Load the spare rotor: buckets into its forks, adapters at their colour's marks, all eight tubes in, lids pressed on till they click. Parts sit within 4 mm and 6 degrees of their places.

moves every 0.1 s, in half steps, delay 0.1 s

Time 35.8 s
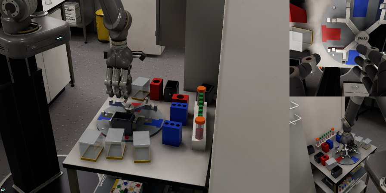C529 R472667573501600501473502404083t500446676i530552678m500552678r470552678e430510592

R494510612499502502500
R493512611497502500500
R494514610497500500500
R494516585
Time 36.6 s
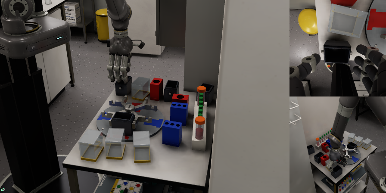C529 R470672612500600498472498404083t500446676i530552678m500552678r470552678e430512619

hold
hold
R500514500
R500528500500502500500
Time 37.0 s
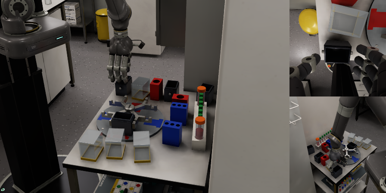C529 R470672612500600499472499404083t500446676i530552678m500552678r470552678e430512618

R501528498
R500522500
hold
hold
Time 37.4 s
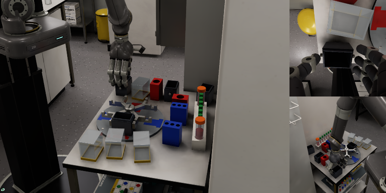C529 R470678612500600499471499404083t500446676i530552678m500552678r470552678e435516618

R500500500
hold
Rt500505500i500496500m500496500r500496500
Rt500512500i500488500m500488500r500488500
R498502499t500512500i500488500m500488500r500488500
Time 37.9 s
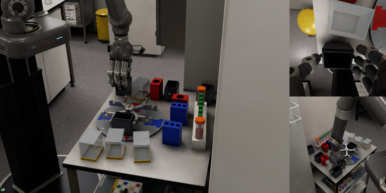C529 R470678612500600499471499404080t500447676i530551678m500551678r470550678e435516618

Rt500507500i500497500m500497500r500497500
Rt500517497i500495499m500494499r500494499
Rt500528494i500489498m500488498r500488498
Rt500530493i500487498m500486498r500486498
R500498500t500531493i500484498m500483498r500483498
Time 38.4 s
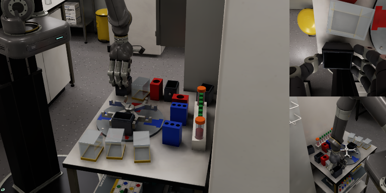C529 R470678612500600499471499404070t500452675i530545678m500546678r470546678e436516618

R500482500
R501460498500506500500
R504430491500528500500
R505408484500550500500
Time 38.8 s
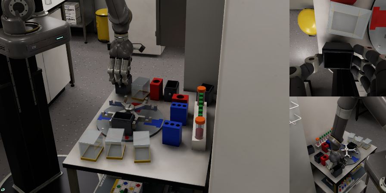C529 R470672612500600499467499406069t500453675i530544678m500546678r470545678e429511619

R510414473500562500500e437460498
R514432461500564500500e458474494
R521450448500562500500
R522464444500562500500
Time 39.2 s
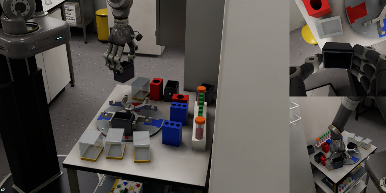C529 R473655604500600499428499431069t500453675i530544678m500546678r470545678e418505618

R521480438499562502500
R522492437499562502500
R524502433500562500500
R524510431498560499500
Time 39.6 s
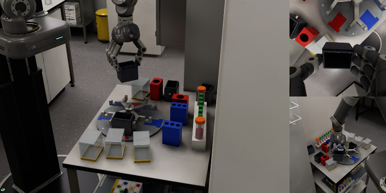C529 R478652591498600500404498473069t500453675i530544678m500546678r470545678e423507617

R525520426498560499500
R525528426498558499500
R521530438500542500500
R515528456500524500500
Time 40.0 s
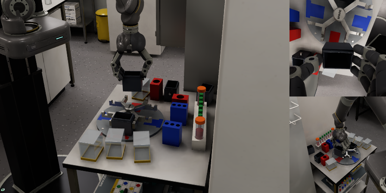C529 R483657575498600500402498518069t500453675i530544678m500546678r470545678e434515615

R508516479498510499500
hold
R499496502
hold
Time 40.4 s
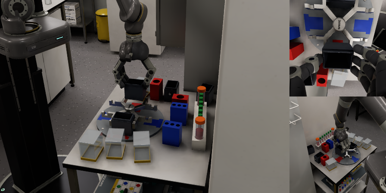C529 R485661571498600500403498525069t500453675i530544678m500546678r470545678e437517614

R498500499
R499506502
R498516503
R499530502
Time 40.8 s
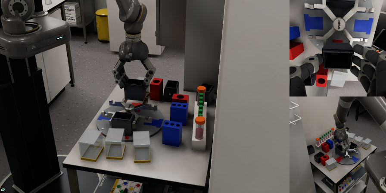C529 R485662571499600500403499525069t500453675i530544678m500546678r470545678e438518614

R500542500
R500546500
R498542499
R500530500
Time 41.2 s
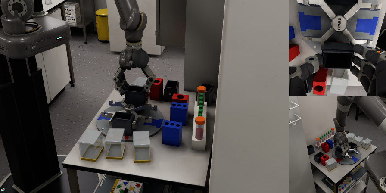C529 R485672571498600500403498525069t500453675i530544678m500546678r470545678e444524613

R500516500
R499506502
hold
hold
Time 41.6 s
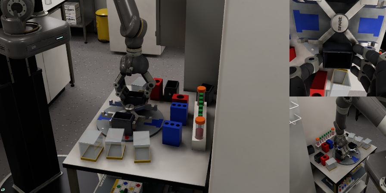C529 R485675571499600500403499525069t500453675i530544678m500546678r470545678e446525612

R500500500t500523495i500488498m500487498r500487498
R500502500t500508499i500496499m500495499r500496499
R500500500t500499500i500501500m500501500r500501500
R500498500t500498500i500502500m500502500r500502500
R500494500t500497500i500503500m500503500r500503500
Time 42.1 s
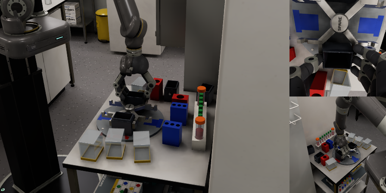C529 R485675571498600500403499525071t500452675i530545678m500547678r470546678e446526612

R500488500t500496500i500504500m500504500r500504500
R500480500t500494500i500506500m500505500r500505500
R498476499t500496500
R498476499
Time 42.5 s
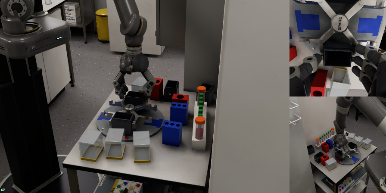C529 R485672571499600500403499524081t500447676i530550678m500551678r470551678e443523613

R500480500
R500490500
hold
hold
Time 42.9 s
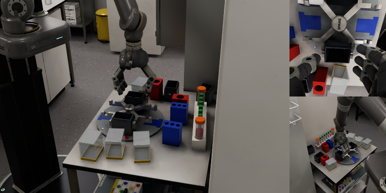C529 R485669571499600500403499524083t500446675i530552678m500552678r470552678e442522614

R528492509500502500500t500505500i500496500m500496500r500496500
R560484517503504500500t500513500i500488500m500488500r500488500
R591488525504506501500i500488500m500488500r500488500
R613494531507508500500t500512500i500488500m500488500r500488500
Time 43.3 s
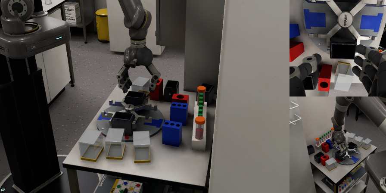C529 R491667573499600501403499526075t500450676i530548678m500549678r470548678e443523615

R624500534508510499500t500512500i500488500m500488500r500488500
R624502534510512497500t500512500i500488500m500488500r500488500
R624504534511512498500t500512500i500488500m500488500r500488500
R625508532510512497500t500512500i500488500m500488500r500488500
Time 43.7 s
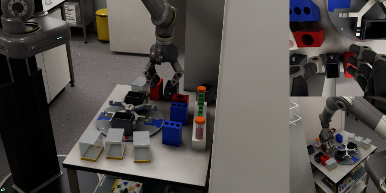C529 R517666581499600506406497533046t500464676i530533678m500534678r470533678e453536617

R618512532508510496500t500512500i500489500m500488500r500489500
R609512531508510496500t500504499i500498499m500498499r500498499
R591512525508506496500t500501500i500499500m500499500r500499500
R568516515505504496500t500502500i500499500m500498500r500498500
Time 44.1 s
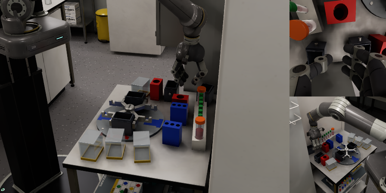C529 R546669589500599513409494541022t500476675i530522677m500522678r470522678e465559612

R538512508t500513496i500493499m500491498r500492498
R513504502t500500501i500500501m500499500r500499500
Rt500502500i500499500m500498500r500498500
Rt500509497i500495499m500495499r500495499
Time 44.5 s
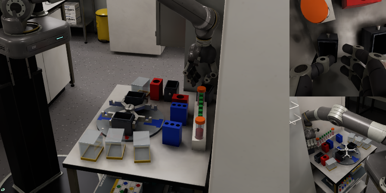C529 R553671591500599515410494542012t500482674i530519677m500517677r470517677e466564610

Rt500501500i500499500m500500501r500500501
Rt500498501
R500504500m500503501r500503501
R501514498
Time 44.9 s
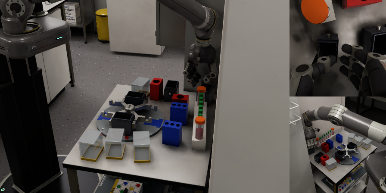C529 R553671591501599515410495542010t500483674i530518678m500517678r470517678e466564610

R501524496
R500536497
R501538498
R500530500
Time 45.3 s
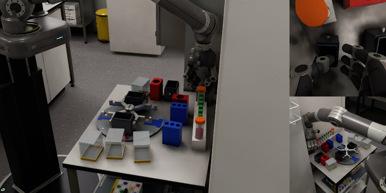C529 R553676590501599515410495542015t500480675i530519678m500518678r470518678e467567609

R500518500
hold
hold
R500502500t500499501
